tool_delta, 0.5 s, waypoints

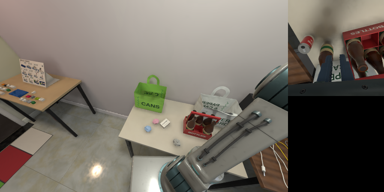R 530 574 272, 10 97 20, -89 -1 46, 14. Base. Head 1 44. Camera 1528, 0 69 72, 100 0 0

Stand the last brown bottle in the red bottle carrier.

R406455514496502480540 B500500500
